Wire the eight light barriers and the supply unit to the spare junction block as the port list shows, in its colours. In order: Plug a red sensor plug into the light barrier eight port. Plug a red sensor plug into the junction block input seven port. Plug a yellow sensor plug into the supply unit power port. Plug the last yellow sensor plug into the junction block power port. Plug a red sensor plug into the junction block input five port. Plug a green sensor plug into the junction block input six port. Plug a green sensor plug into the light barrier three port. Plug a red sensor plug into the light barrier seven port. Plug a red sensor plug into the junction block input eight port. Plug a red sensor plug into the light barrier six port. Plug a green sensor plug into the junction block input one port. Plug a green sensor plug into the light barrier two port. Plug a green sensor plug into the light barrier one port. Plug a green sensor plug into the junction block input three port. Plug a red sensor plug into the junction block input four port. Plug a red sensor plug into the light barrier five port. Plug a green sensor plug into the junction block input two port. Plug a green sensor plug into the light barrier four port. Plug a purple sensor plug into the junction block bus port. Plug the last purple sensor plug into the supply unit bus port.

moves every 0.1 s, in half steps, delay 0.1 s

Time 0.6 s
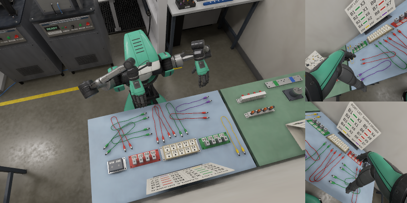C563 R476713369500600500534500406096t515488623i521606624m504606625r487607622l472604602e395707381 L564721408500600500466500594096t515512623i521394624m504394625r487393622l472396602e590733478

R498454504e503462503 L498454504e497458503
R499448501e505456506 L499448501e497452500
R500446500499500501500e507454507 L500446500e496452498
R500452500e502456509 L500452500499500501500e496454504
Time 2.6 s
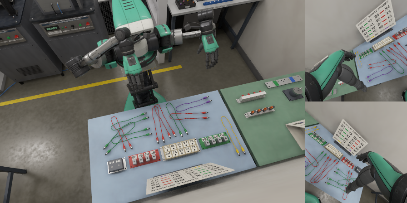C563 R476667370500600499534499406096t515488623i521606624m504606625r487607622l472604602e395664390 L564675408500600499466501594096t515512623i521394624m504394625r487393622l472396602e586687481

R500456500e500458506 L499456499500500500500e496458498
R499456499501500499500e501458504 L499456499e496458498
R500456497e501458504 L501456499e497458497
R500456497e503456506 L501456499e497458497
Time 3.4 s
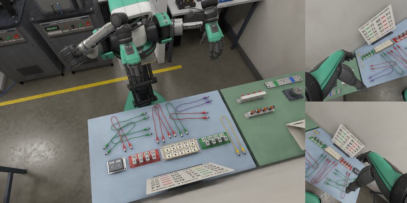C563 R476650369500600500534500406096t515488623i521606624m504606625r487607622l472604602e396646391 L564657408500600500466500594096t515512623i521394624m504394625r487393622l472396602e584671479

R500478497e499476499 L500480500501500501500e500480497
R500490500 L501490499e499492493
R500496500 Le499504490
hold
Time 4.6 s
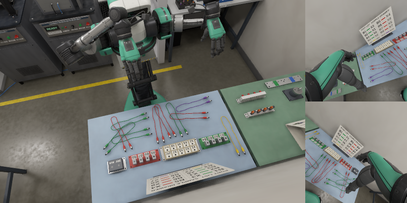C563 R476646369499600500534500406096t515488623i521606624m504606625r487607622l472604602e396643391 L564654407499600500466499594089t515512623i519395624m504422621r487413622l473405607e584669478

Lm502522461r504533448l506546454
Lr502507467l503518458
Lm500501493l500500480
Lm500500498r500500498l501500497
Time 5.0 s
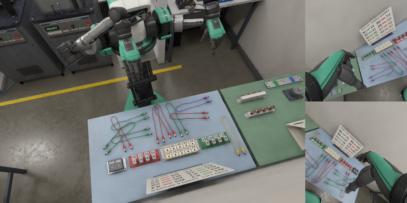C563 R476646369499600500534500406096t515488623i521606624m504606625r487607622l472604602e396643391 L564654408499600500466499594072t515512623i516395624m506456576r490460568l478462563e584669478

Lr500500499l501500498
Ri498500500m500487500r500495501
Ri496500500m500461491r500472499l501485506 Ll500499497
Ri495500500m501444468r501440477l505454502
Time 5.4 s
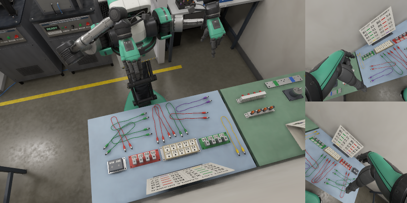C563 R476646369499600500534500406094t515488623i519606624m504589624r487597623l472601604e396643391 L564654407499600500466499594072t515512623i516395624m506456575r490460566l479461560e584669478

Rm502454454r502442452l507437477
Ri498500500m502478460r505467448l506454454
Rr502493468l504483460
Rr500500489l501499481
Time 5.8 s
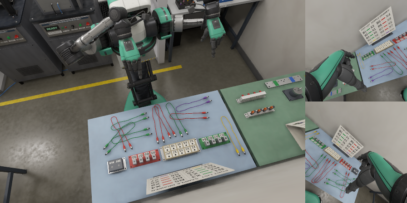C563 R476646369499600500534500406071t515488623i516605624m506544576r490540569l478538567e396643391 L564654407499600500466499594072t515512623i516395624m506456575r490460566l479461559e584669478

Rr500500497l500501494
R500500500r500500499l501500496
R503502503503500497500
R508508506507498493500
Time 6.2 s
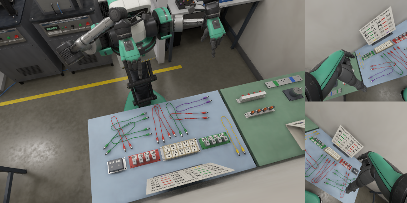C563 R477646369500600501534501406072t515488623i515606624m506544574r490540566l479539560e396643391 L564654408499600500466499594072t515512623i516395624m506456575r490460566l479461559e584669478

R518514511513496488500
R524520518519496483500e492514494
R531522526527496476500e488514495
R536524535534496469500e485522492
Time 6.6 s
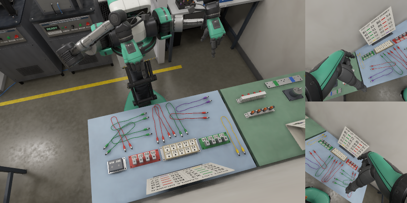C563 R482650373512598514537509408072t515488623i515606624m506544574r490540566l479539560e394646390 L564653407499600500466499594072t515512623i516395624m506456575r490460566l479461559e584669478

R541522546544496466500e485528489
R544516555555498462500e482532489
R543506560565502458500e478534490
R540496566575504457500e474540491
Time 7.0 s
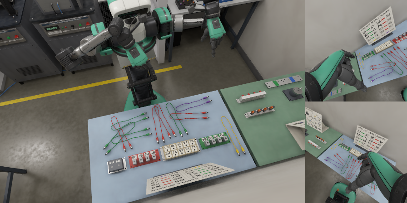C563 R492653385535580548543531415072t515488623i515606624m506544574r490540566l479539560e391652388 L564654408499600500466499594072t515512623i516395624m506456575r490460566l479461559e584669478

R536478567585508457500e474544491
R529460563596512457500e472548493
R520442549608516459500e469550495
R511430528619518466500e465550499
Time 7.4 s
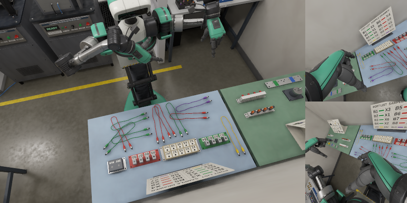C563 R499644400557522579552565444072t515488623i515606624m506544574r490540566l479539560e385661386 L564654407499600500466499594072t515512623i516395624m506456575r490460566l479461559e584669478

R501420501629520470500e464550502
R493418471639520475500e466552504
R484428440646520480500e464552508
R477446408651520486500e463550512
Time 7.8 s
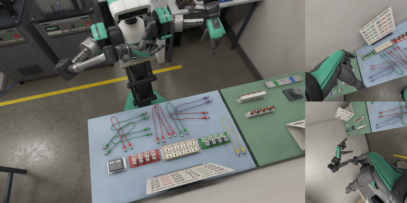C563 R499625394565443550561579509072t515488623i515606624m506544574r490540566l479539560e378671387 L564653407499600500466499594072t515512623i516395624m506456575r490460566l479461559e584669478

R473474382655518490500e462548515
R469508364659516492500e461544519
R468548357660514493500
R465586359660514496500
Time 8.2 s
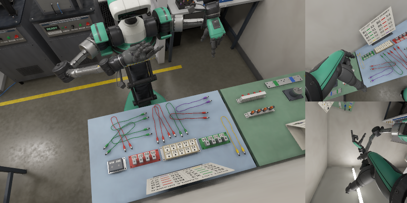C563 R493625364563432463569528567072t515488623i515606624m506544574r490540566l479539560e370680391 L564653408499600500466499594072t515512623i516395624m506456575r490460566l479461559e584668478

R462622370659516497500
R455652387654520499500
R449674406649526501500e466530528
R437682427636532505500
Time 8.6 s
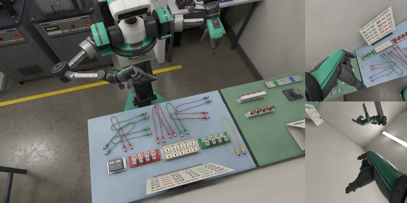C563 R484657338553506415578458546072t515488623i515606624m506544574r490540566l479539560e363686396 L564653407499600500466499594072t515512623i516395624m506456575r490460566l479461559e584669478

R429680448620536508500
R424666466606540510500e476518524
R423652486594538515500e480518520
R425636506584534516500e486516518
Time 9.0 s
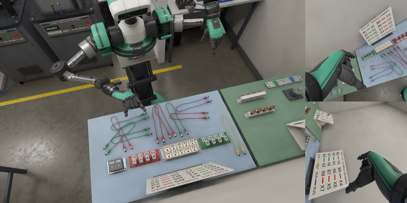C563 R467695332529571436586451485072t515488623i515606624m506544574r490540566l479539560e358690401 L564653407499600500466499594072t515512623i516395624m506456575r490460566l479461559e584669478

R428618521574532517500e483508517
R433602530566530516500e485502516
R440588535559526515500e488504513
R448568535550522514500e491504511
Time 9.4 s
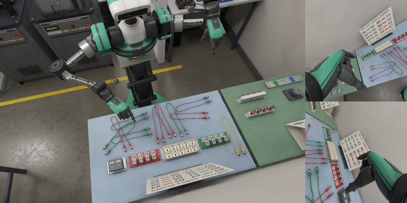C563 R453718339510596473582476448072t515488623i515606624m506544574r490540566l479539560e355691405 L564653408499600500466499594072t515512623i516395624m506456575r490460566l479461559e584669478

R457554536542516514500e495506507
R466540531533512510500e497504505
R475528523524510508500e498506504
R484516515515508505500e497500503
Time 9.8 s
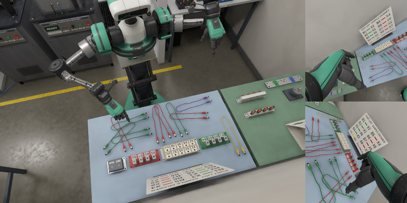C563 R444727346501600497577497437072t515488623i515606624m506544574r490540566l479539560e354692407 L564653407499600500466499594072t515512623i516395624m506456575r490460566l479461559e584669478

R492508509
hold
hold
hold
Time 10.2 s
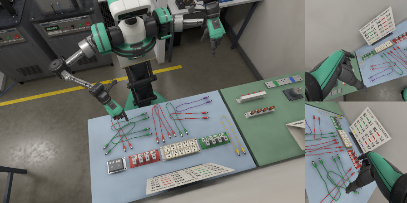C563 R443728347500600500576500435072t515488623i515606624m506544574r490540566l479539560e353692407 L564653407499600500466499594072t515512623i516395624m506456575r490460566l479461559e584669478

hold
R497502494503506500500
R494508487503514497500t500503501i500498501
R487516477506528495500t500508502i500492502
R483526469506542492500t500511501i500488501
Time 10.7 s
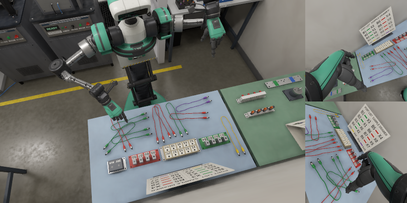C563 R442730345502600502569500428067t515491624i515602625m506544574r490540566l479539560e353692407 L564653408499600500466499594072t515512623i516395624m506456575r490460566l479461559e584669478

R479536465508552491500t500512500i500489500
R477542462508558488500t500509498i500493498
R478548463506562486500t500509493i500494493
R481552466505564485500i500495493
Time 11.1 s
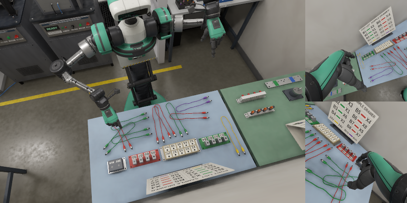C563 R438738337512599505535500406045t515505622i515588624m506544574r490540566l479539560e354695407 L564653407499600500466499594072t515512623i516395624m506456575r490460566l479461559e584669478

R482554468502564485500t500505500i500496501r500500499
R482554468501562483500t500512500i500487498m500500497r500500497l500500498
R485556471499562484500t499499498i499500498m499500500r500501500l500501500
R486556472498562486500t498496497i500503496m500500501r500500501
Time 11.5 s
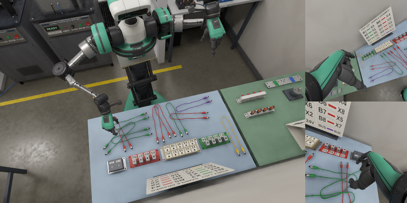C563 R435750330524597498491501400031t515515620i515578620m506544573r490540565l479539559e356700407 L564653408499600500466499594072t515512623i516395624m506456575r490460566l479461559e584669478

R487558474495564486500t500494497l500500501
R486560475492564485500
R488560478492562485500
R491560478491562487500t499500500
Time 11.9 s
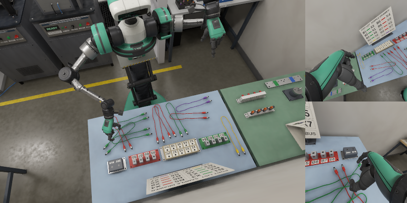C563 R432762325530594482448500414040t515509617i515585618m506544575r490540566l479539560e362710405 L564653407499600500466499594072t515512623i516395624m506456575r490460566l479461559e584669478

R494562481489564488500t500499500e552552489
R495564483488564489500
R499556484488558492500
R501550489489548494500
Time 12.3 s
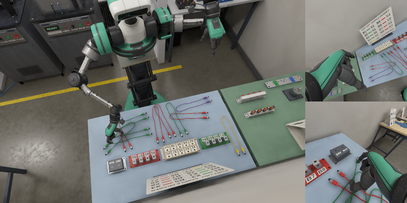C563 R431774320525589462417500444041t515508617i515585618m506544575r490540566l479539560e373720404 L564653407499600500466499594072t515512623i516395624m506456575r490460566l479461559e584669478

R502536493493536495500
R500524497496524498500
R500510497497512500500
R500502500
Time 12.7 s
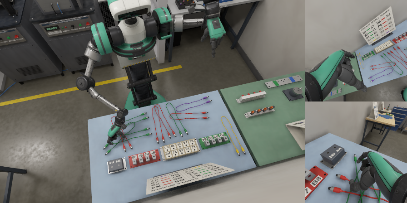C563 R431780318519587454408500461041t515508617i515585618m506544575r490540566l479539560e380725403 L564653407499600500466499594072t515512623i516395624m506456575r490460566l479461559e584669478

hold
hold
R505510490
R508520479500502500500
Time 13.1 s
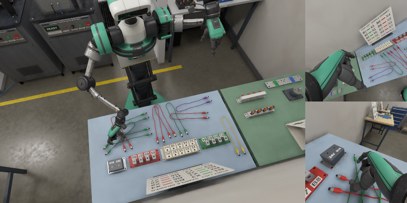C563 R431780318519587454408499461041t515508617i515585618m506544575r490540566l479539560e381725403 L564653408499600500466499594072t515512623i516395624m506456575r490460566l479461559e584669478

R515532468
R516540461500502500500
R515544468500502500500
R511540482e533504492
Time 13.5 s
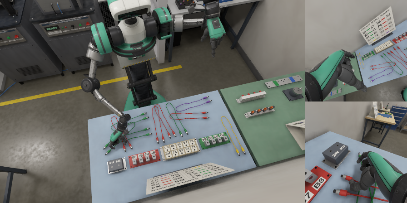C563 R434788311518587454407500463041t515508617i515585618m506544575r490540566l479539560e390728401 L564654407499600500466499594072t515512623i516395624m506456575r490460566l479461559e584669478

R510530496
R514522504 L499498501
R523514511
R532508515t499500500
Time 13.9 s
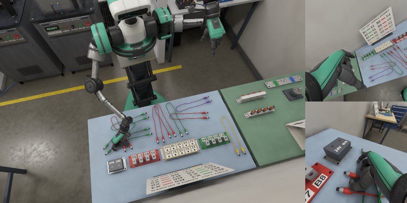C563 R437792311518587453407499463041t516509617i516586618m506544575r490540566l479539560e394729400 L564653408499600500466500594072t515512623i516395624m506456575r490460566l479461559e584669478

R536506516i499499500
R533502513
R518488508i499498500
R504476507t499501497i500496496
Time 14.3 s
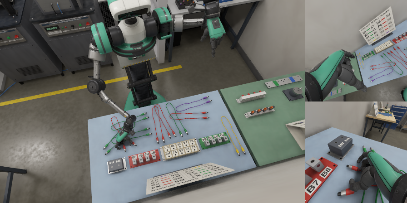C563 R443792313518587454407499463040t515509617i515585618m506544575r490540566l479539560e397730400 L564653407499600500466499594072t515512623i516395624m506456575r490460566l479461559e584669478

R490470509t501508490i501492490
R485474516t502511490i502489490
R482478519t502510493i502490494
R483480517t500504500i500501499
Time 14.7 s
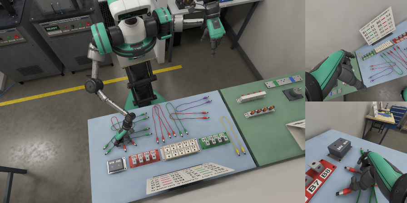C563 R441786316518587454407499463024t517519607i517573608m506544575r490540566l479539560e391729401 L564653408499600500466499594072t515512623i516395624m506456575r490460566l479461559e584669478

R483480517t500508498i501492497m500500498r500500498l500500499
R485482519t500499500i500497500m499500500r499500500l501500500e471490504
R488486516t500501499i500496500m499500500
R492488509t501500500m500500501r500500501
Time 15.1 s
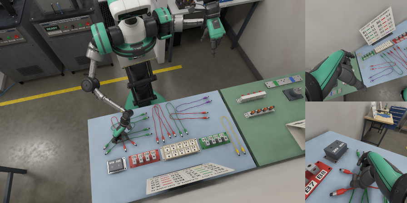C563 R438783320518587454407500463019t517522606i517570607m506544574r490540566l479539560e386727402 L564653407499600500466499594072t515512623i516395624m506456575r490460566l479461559e584669478

R494496505t500507498i501493498m501500499r500501499l500500499
R499498501t500501500i500500501m501500500r500501500l499500500
Ri500501501l499500500
Rr500500501l500500501
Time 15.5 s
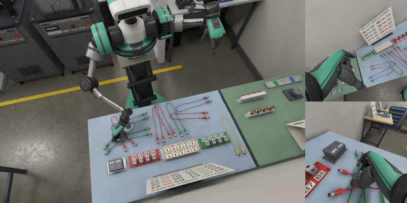C563 R437782321518587454407500463015t517525606i517568608m507544574r490541566l478539559e385727403 L564653407499600500466499594072t515512623i516395624m506456575r490460566l479461559e584669478

Rl501500500
hold
hold
hold
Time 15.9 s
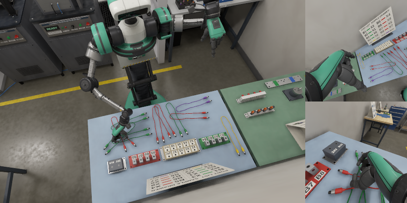C563 R437782321518587454407500463017t517524606i517569608m507544574r490540566l479539560e385727403 L564653408499600500466499594072t515512623i516395624m506456575r490460566l479461559e584669478

hold
hold
hold
hold
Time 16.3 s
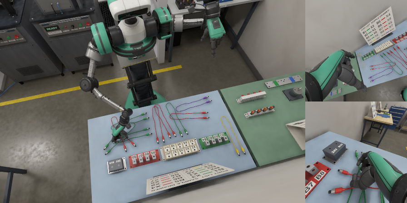C563 R437782320518587454407500463017t517524606i517569608m507544574r490540566l479539560e385727403 L564653407499600500466499594072t515512623i516395624m506456575r490460566l479461559e584669478

hold
hold
hold
hold
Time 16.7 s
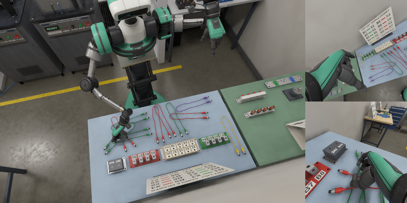C563 R437782320518587454407500463017t517524606i517569608m507544574r490540566l479539560e385727403 L564653407499600500466499594072t515512623i516395624m506456575r490460566l479461559e584669478

hold
hold
R502506493
R505514485
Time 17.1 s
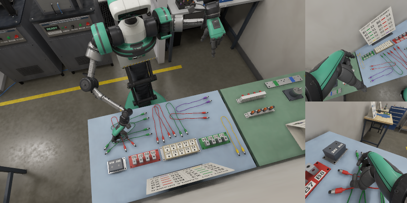C563 R437783320518587454407500463017t517524606i517569608m507544574r490540566l479539560e385727402 L564653408499600500466499594072t515512623i516395624m506456575r490460566l479461559e584669478

R513526472500498500500
R516534464500496500500
R516538467
R513536472500498500500
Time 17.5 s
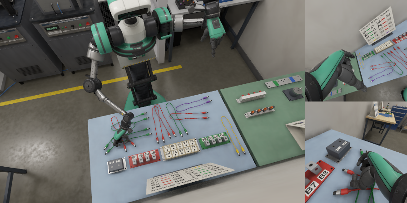C563 R440789314519587454408500461017t517524606i517569608m507544574r490540566l479539560e393728401 L564653407499600500466499594072t515512623i516395624m506456575r490460566l479461559e584669478

R507532483
R502530493
R500524500
R500516503
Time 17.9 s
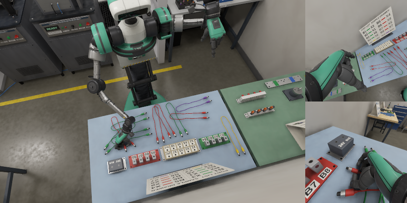C563 R441795311519587454408500461017t517524606i517569608m507544574r490540566l479539560e397730401 L564653407499600500466499594072t515512623i516395624m506456575r490460566l479461559e584669478

R499508501
hold
hold
Rt500502500i500498500
